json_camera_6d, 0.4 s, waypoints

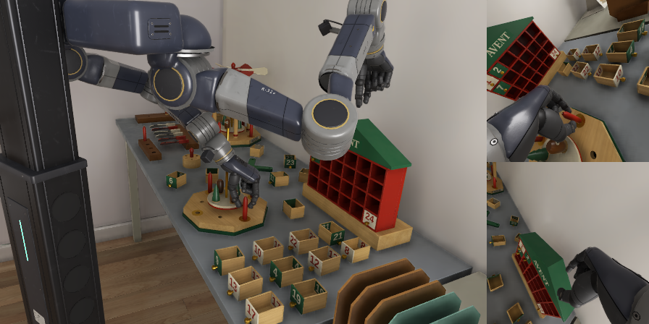R 302 -157 961, -3 93 37, 57 -28 77, 22, tips 15 21 124, 15 73 126, 7 43 74, -10 40 66, -21 39 59. L 4 115 1052, -1 93 37, -100 -4 8, 8, tips 15 -31 124, 16 -63 125, 6 -45 63, -10 -43 56, -22 -42 51. Base. Camera 568, 4 -93 -37
{"right": {"position": [0.302, -0.157, 0.961], "rotation": [-0.819, -0.237, 0.523, 0.573, -0.283, 0.769], "gripper": 0.022, "thumb": [0.015, 0.021, 0.124], "index": [0.015, 0.073, 0.126], "middle": [0.007, 0.043, 0.074], "ring": [-0.010, 0.040, 0.066], "little": [-0.021, 0.039, 0.059]}, "left": {"position": [0.004, 0.115, 1.052], "rotation": [-0.088, 0.368, -0.926, -0.996, -0.043, 0.077], "gripper": 0.008, "thumb": [0.015, -0.031, 0.124], "index": [0.016, -0.063, 0.125], "middle": [0.006, -0.045, 0.063], "ring": [-0.010, -0.043, 0.056], "little": [-0.022, -0.042, 0.051]}, "base": [0.000, 0.000, 0.000]}

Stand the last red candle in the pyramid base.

{"right": {"position": [0.302, -0.157, 0.961], "rotation": [-0.819, -0.238, 0.523, 0.573, -0.283, 0.769], "gripper": 0.022, "thumb": [0.015, 0.021, 0.124], "index": [0.016, 0.073, 0.125], "middle": [0.007, 0.043, 0.074], "ring": [-0.010, 0.040, 0.065], "little": [-0.021, 0.039, 0.059]}, "left": {"position": [0.004, 0.073, 1.035], "rotation": [-0.088, 0.368, -0.926, -0.996, -0.043, 0.077], "gripper": 0.017, "thumb": [0.015, -0.025, 0.124], "index": [0.015, -0.070, 0.125], "middle": [0.007, -0.044, 0.074], "ring": [-0.010, -0.039, 0.064], "little": [-0.021, -0.039, 0.058]}, "base": [0.000, 0.000, 0.000]}
